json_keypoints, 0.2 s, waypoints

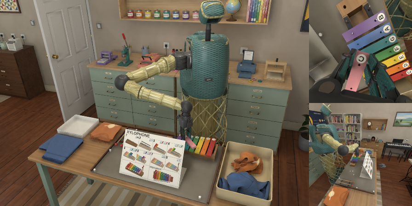R 532 -190 172, 1 0 -100, -43 90 0, 32. Base. Camera 2045 -274 1266, -87 -7 -48, -6 100 -5
{"arm": {"points": [531.4, -189.6, 292.3, 543.3, -213.0, 172.3, 520.7, -166.1, 172.2]}, "base": [0.0, 0.0, 0.000]}

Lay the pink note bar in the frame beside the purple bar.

{"arm": {"points": [487.8, -213.2, 282.8, 489.0, -223.4, 162.8, 486.1, -203.6, 162.8]}, "base": [0.1, 0.0, 0.000]}
